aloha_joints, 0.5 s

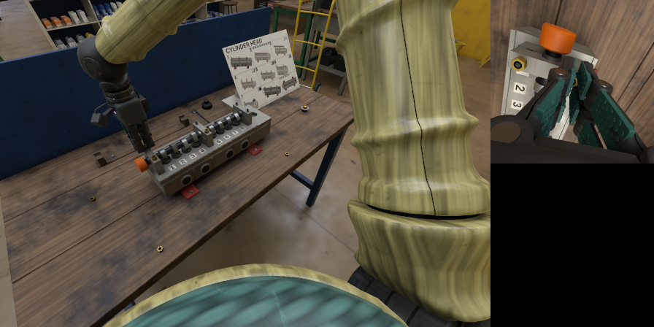R joints 138 11 48 105 -44 -58 130, 656 70 174, 1 0 -100, 92 38 1, 6. Torso joints 582. Base. Camera 124 -30 571, 63 -26 -73, -38 -92 0
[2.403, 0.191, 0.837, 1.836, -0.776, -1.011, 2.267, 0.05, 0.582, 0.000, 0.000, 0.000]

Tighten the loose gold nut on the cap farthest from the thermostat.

[2.414, 0.182, 0.825, 1.835, -0.759, -1.004, 2.309, 0.00, 0.583, 0.000, 0.000, 0.000]
